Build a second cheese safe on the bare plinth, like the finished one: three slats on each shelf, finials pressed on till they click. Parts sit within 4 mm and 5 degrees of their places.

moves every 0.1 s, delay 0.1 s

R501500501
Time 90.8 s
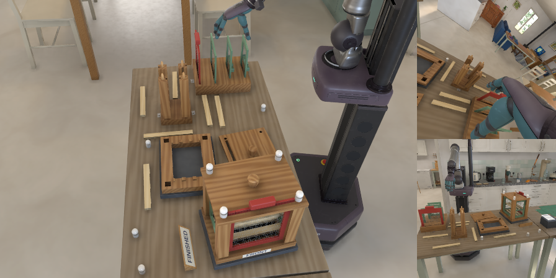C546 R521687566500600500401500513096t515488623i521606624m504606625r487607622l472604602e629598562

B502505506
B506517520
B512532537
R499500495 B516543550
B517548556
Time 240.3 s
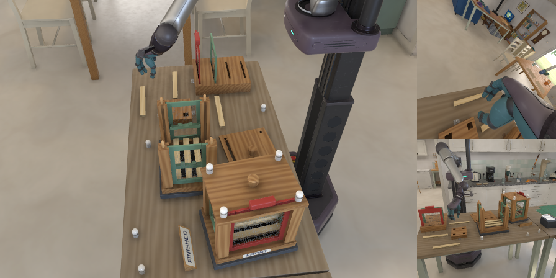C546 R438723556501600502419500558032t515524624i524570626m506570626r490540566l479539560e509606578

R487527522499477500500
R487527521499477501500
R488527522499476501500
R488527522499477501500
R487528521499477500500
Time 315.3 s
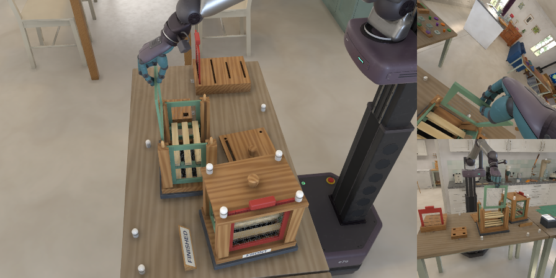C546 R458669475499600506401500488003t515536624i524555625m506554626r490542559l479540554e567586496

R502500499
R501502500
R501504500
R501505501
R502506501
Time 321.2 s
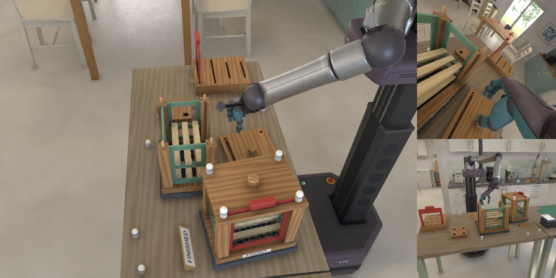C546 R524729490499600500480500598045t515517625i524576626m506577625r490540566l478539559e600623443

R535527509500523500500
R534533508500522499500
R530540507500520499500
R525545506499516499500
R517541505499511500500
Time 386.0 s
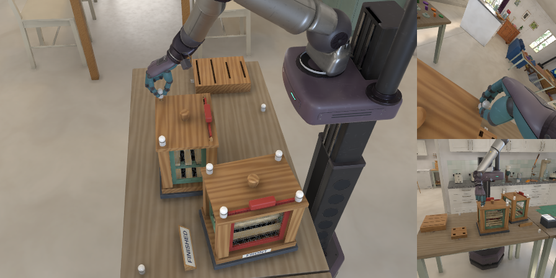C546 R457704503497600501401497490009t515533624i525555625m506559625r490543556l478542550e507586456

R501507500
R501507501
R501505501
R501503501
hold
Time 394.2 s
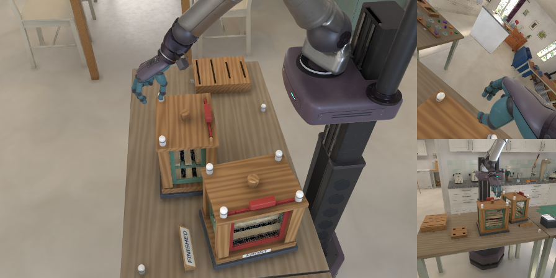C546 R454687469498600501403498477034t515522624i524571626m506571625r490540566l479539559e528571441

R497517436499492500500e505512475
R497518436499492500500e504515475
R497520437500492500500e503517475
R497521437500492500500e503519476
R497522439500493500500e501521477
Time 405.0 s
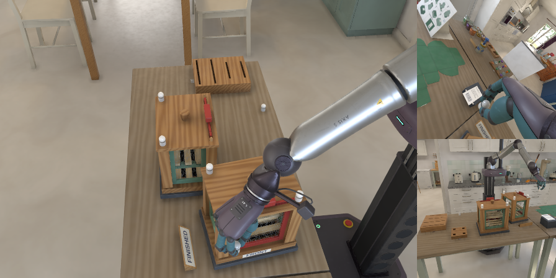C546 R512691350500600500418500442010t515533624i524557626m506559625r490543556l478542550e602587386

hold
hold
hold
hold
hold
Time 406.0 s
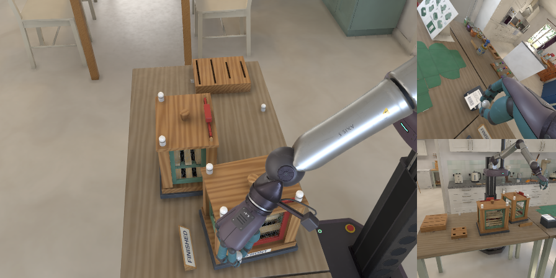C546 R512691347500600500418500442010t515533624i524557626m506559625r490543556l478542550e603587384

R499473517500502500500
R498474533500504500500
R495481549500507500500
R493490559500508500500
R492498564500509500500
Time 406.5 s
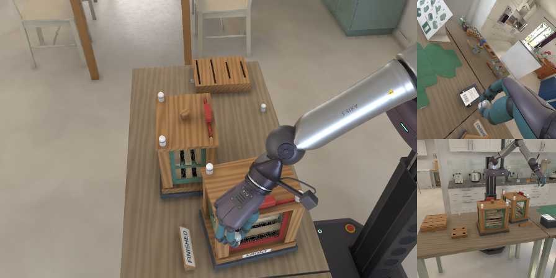C546 R511682359500600500415500447010t515533624i524557626m506559625r490543556l478542550e604579389

R493503565500509500500e484485527
R493505565500509500500
R493506566500509500500
R493506565500509500500
R494506565500509500500
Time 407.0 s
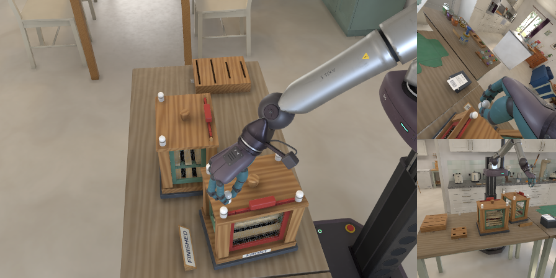C546 R507683387500600499409500459010t515533624i524557626m506559625r490543556l478542550e597573401

R494506565501509500500
R493506565501509500500
R493506565500509500500
R493506565500509500500
R493506566500509500500
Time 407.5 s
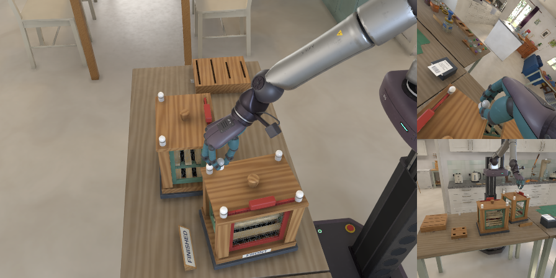C546 R504686415500600500404500472010t515533624i524557626m506559625r490543556l478542550e590573412

R493506565500509500500
R493508565500509500500
R493510563500508500500
R494516558500508500500
R495522551500507501500
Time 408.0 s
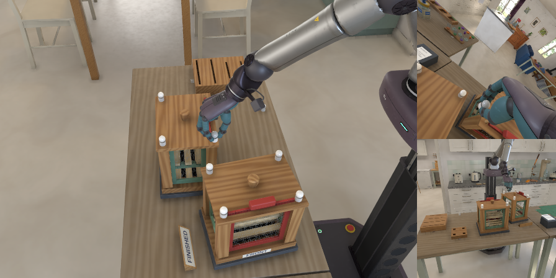C546 R501690443500600500401500485010t515533624i524557626m506559625r490543556l478542550e581576421

R497525535
R498524520
R500518508500501500500
R501512502
R501506501
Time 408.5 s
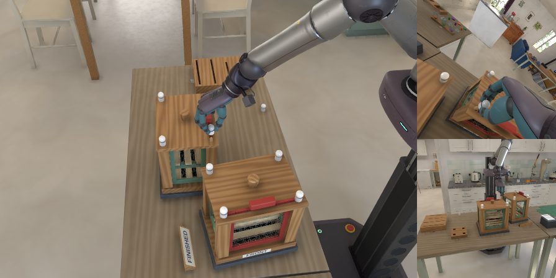C546 R499700455500600500400500490010t515533624i524557626m506559625r490543556l478542550e574583426

R502504501e497506496
hold
R501500500
hold
hold
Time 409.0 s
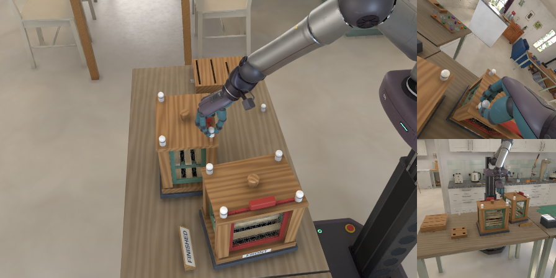C546 R500701455500600500400500490010t515533624i524557626m506559625r490543556l478542550e574585424

hold
hold
hold
R501500500
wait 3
R501501501499500501500
R502502501497500503500
R502503501
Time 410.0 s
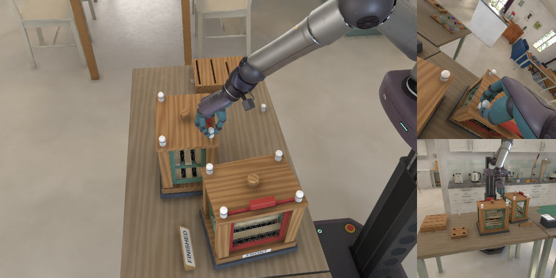C546 R499702454499600499400499490010t515533624i524557626m506559625r490543556l478542550e573585425

R502503501
R502504501
R502506501
R501507501
R501507501
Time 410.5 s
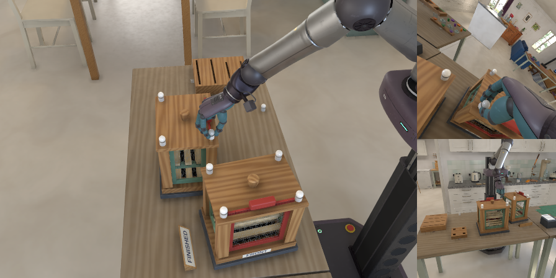C546 R500704454497600497401497490010t515533624i524557626m506559625r490543556l478542550e572587425

R501506501
R501505501
hold
R501501500
hold
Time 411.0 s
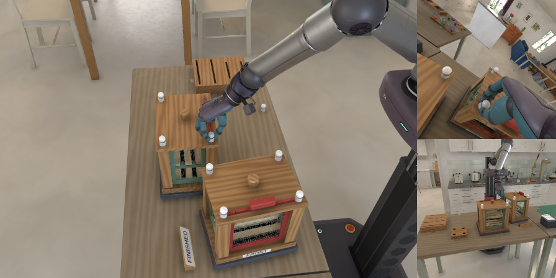C546 R499706454497600497401497490010t515533624i524557626m506559625r490543556l478542550e571588425

hold
hold
R501500501t503521492i498490496m499491496l500500501
R501501501t504531486i497484494m499485493r500500501
R501503501t505534483i496483492m499484492
R501505501t504534483i496483493m499482491
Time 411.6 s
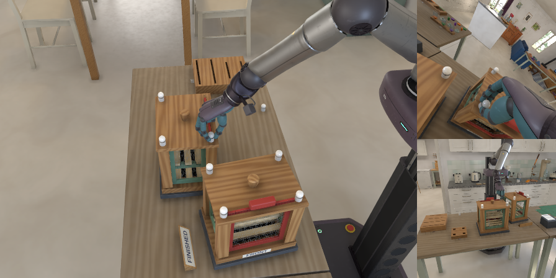C546 R500706454497600497401497490008t515535624i524556625m506560625r490543556l478542551e571589425

R501508501r500500499
R501511501t504533484
R501513501
R501514501t500527486i498494497m505481490
R501513502t497524488i497491495m505482491
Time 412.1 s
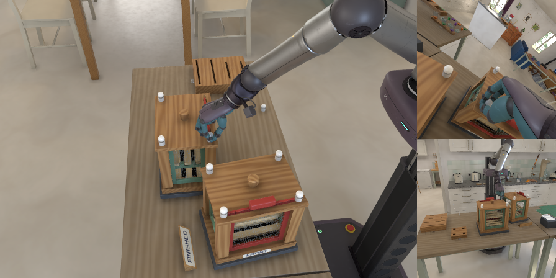C546 R500708454496600497401496490000t520542622i523547622m500559624r490543556l478542551e570590424

R501514503t500526486m506484492
R501514503
R501514503
hold
R500514500
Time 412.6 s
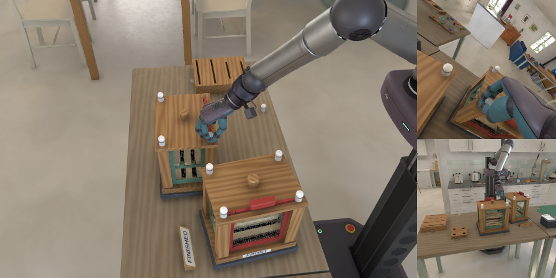C546 R500709455495600498401495491000t524543621i525549623m505562625r490543556l478542551e570591424

hold
hold
R500509500t498513495i497495498m501489497
R500504500t501500500i500499500m500499500
R500500500t500498500i500502500m500502500
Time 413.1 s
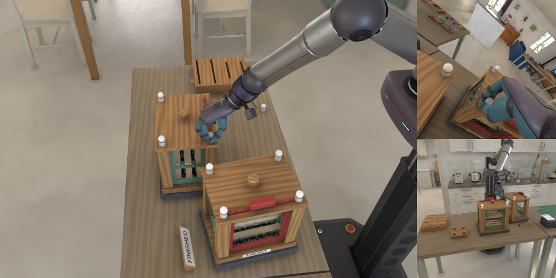C546 R500709454496600498400496491000t523542621i525549623m504562625r490543556l478542551e570591424

R500496501t500496500i501504500m500504500
R500493501t498494500i501512501m501507500r500499502l500500501
R501492502t495491502i500516502m501507500r500497503l501497503
R502492502t493491502i500516502m502502500r500499505l500499503
R502494501t493493502i498507501m501496500r500499503l501498505
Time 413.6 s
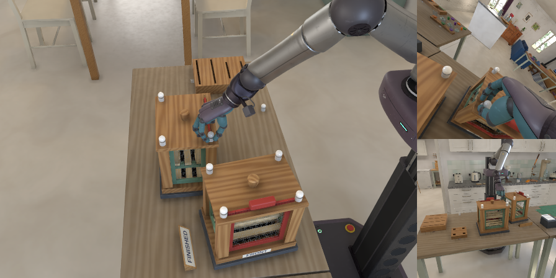C546 R499707454497600497400497491020t519532623i525564624m505570625r490541559l478540554e571588425

R501495501r500500502l501499504
R501495501i499499501r500500502l501499504
Rr500500502
Rr500500502l500500502
Rr500500502
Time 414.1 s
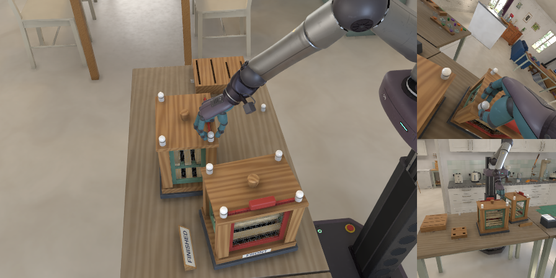C546 R500705454497600497401497490023t515528624i524566626m506565625r490541564l478539559e572587426

Rr500500502
Rr500500502
Rt500504501i500494500m500496501r500499502
hold
Rt500505500i499493499m500496500
Rt500507499i499493499m500500499
Rt500502500i500494500
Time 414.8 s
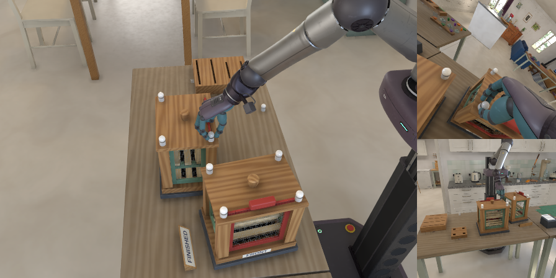C546 R499705454497600497401497490014t515532625i524558625m506563626r490540566l478539560e572587426

Rt500502499i500501500m500498499
Rt500502499r500500499l500500499
R501498501
R501497501i500500499m500498500
R501495500i500499500
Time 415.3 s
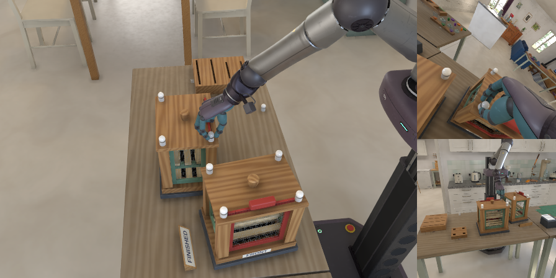C546 R499705454497600497401497490014t515532625i524559625m506563626r490540565l478539559e572587426

R501495500
R501495500
R501496501
hold
R502498501r500501499l501500499
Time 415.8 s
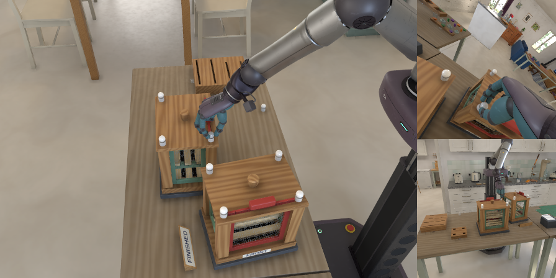C546 R499703454497600497401497490013t515532624i524558625m506562626r490540565l478539559e572586426

Re500502497
hold
hold
R501500501
hold
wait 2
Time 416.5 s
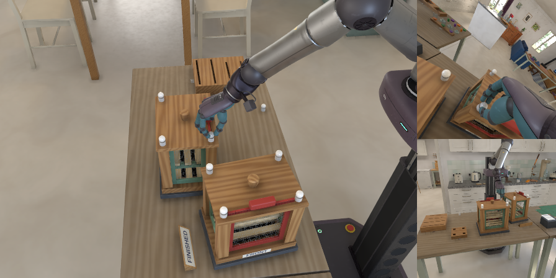C546 R499703454497600497401497490012t515533624i524558625m506562626r490541564l479539558e573586425

R501499501
Rt499500500m500500501
R501498501t500498500i500502500m500502500
R501496501t500495500i500505500m500505500
R501489501t500489500i500513500m500510499
R502480502t500491500i500511500m500508500r500500501l500500501
R506470509500501500500
R512467519500503500500m500501500r500500502
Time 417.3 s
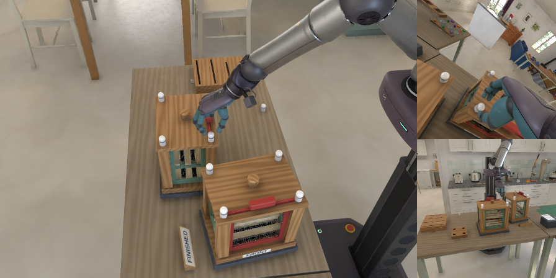C546 R500697455497600497400497491033t515523624i524571625m506571626r490541565l479539559e575581426

R519481534500505500500l500500501
R526500547500507499500
R529518554500507499500e487510517
R530526555500508499500e482518518
R530529555500508500500
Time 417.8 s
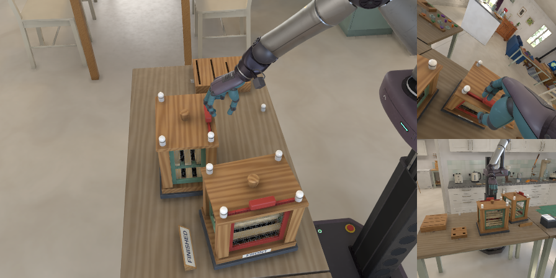C546 R510697474498600498400498500034t515522624i524571625m506571625r490541566l479539559e575580433

R530529554500508500500
R531530554501507500500
R530530554501507499500
R530530554501507499500e482530530
R530530554500508500500e484532532
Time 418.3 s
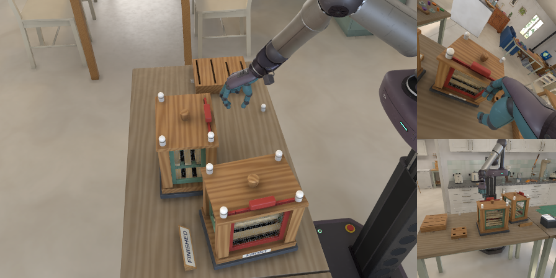C546 R523711497499600498401499511034t515522624i524571625m506571625r490541566l479539559e566591445

R530530553500508500500
R530530553500508500500
R530529553501508500500
R530530554501508500500
R531530553501508499500e497535540
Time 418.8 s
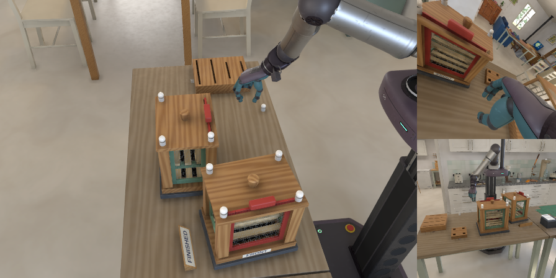C546 R536724521499600499403499523034t515522624i524571625m506571625r490541566l479539559e562605463

R530530553500507499500e500536541
R530529553500507500500
R530530553501507500500
R530531552501508500500
R529533550501508500500
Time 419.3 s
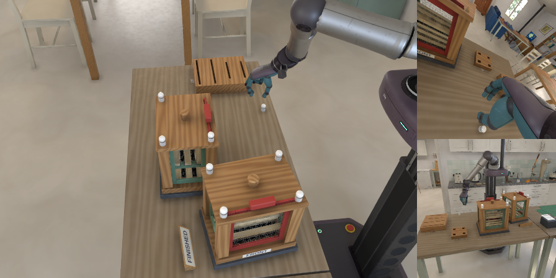C546 R549738544500600499406500534034t515522624i524571625m506571625r490541566l479539559e564620482

R526537544501507500500
R522539537501506500500
R515536525
R509530514e509531513
R504521505
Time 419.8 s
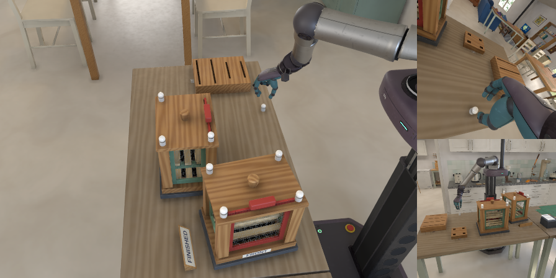C546 R558754559500600500409500541034t515522624i524571625m506571625r490541566l479539559e571636495

R502513501
R501506500
R501503499
hold
hold
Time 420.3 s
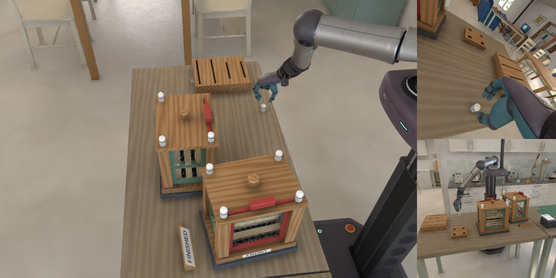C546 R558758560500600500409500541034t515522624i524571625m506571625r490541566l479539559e572640495

R501499499
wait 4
R501499498
hold
hold
hold
R501508499500501500500
R501517498
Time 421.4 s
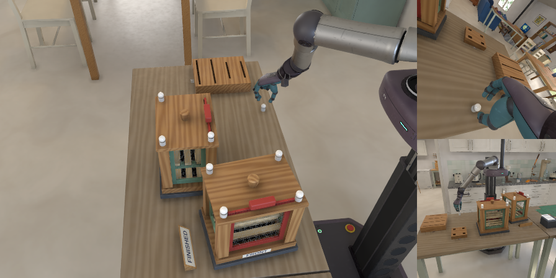C546 R558758559500600500409500541034t515522624i524571625m506571625r490541566l479539559e572640495

R501525498
R501525499
R501519499
R501512499
R501507499
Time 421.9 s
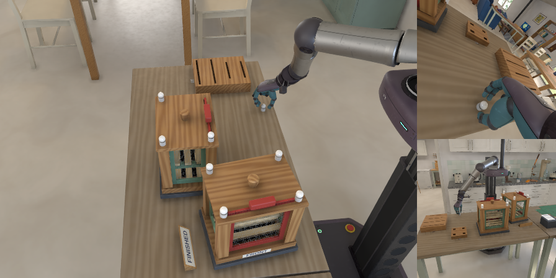C546 R558767559500600500409500542034t515522624i524571625m506571625r490541566l479539559e574648497

hold
R501501499
hold
hold
Rt500505500i500495500m500495500
hold
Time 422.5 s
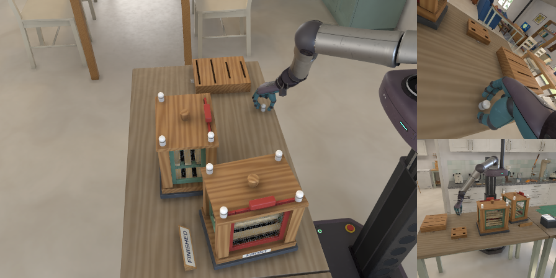C546 R558769559500600500409500542034t515522624i524571625m506571625r490541566l479539559e574648497

Rt500505500i500495500m500495500
Rt500504500i500495500m500495500
Rt500504500i500495500m500495500
Rt500504500i500495500m500495500
Rt500504500i500495500m500495500
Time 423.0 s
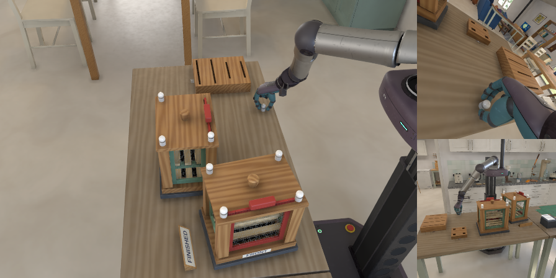C546 R558769559500600500409500542018t515530624i524562625m506563626r490541566l479539559e574648497

Rt500504500i500495500m500495500
Rt500499500i500495500m500499500
Ri500495500m500500499
Ri500494500
Rt500505499i500499499m500497499
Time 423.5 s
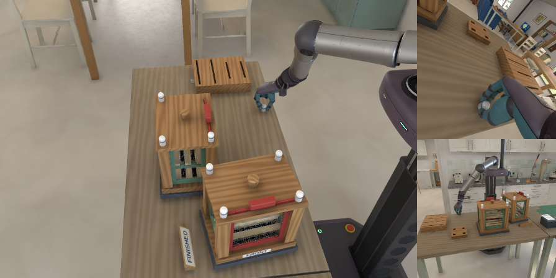C546 R558769559500600500409500542014t515529625i524556626m506560626r490541566l479539559e574648497

Rt501512497i499498498m500494498r500500498l500500498
Rr500500497l501500497
R501494499i499497499
R501485499t501510498i499495499m500494498r500500497l501501497
R498472498500499500500t501512497i499494498m500493497r499500497
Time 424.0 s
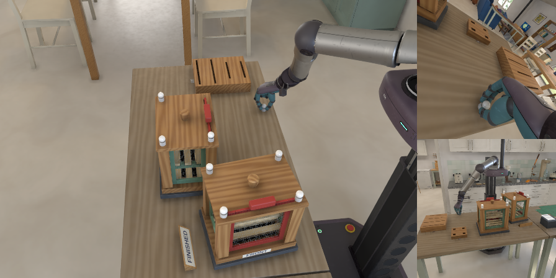C546 R558768559500600500409500542011t516532624i524556625m506560625r491541563l479539557e574647497

R495459495l500500498e488469490
R489450490500497500500r500500497l500500498e485462484
R483446484500496500500l500500498
R477446479500494500500t501514496i498494498m499492497r500501497l500501498
R473447475500493500500t501515495m499491496r500501497l500501498
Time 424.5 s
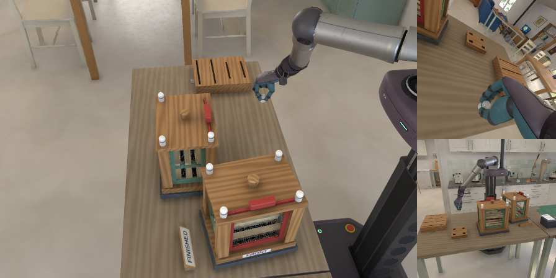C546 R553749556500600500408500539010t516532624i524555625m507559625r490541559l479540553e568630489

R470450472499492500500t501517494i498493497
R467453470499492500500t501515495r500501498l500501499
R465456469499491500500t500511497i499494498m500493497l500501499e492465466
R464457468500491500500r499501499
R463459467500491500500i499495498r499501499
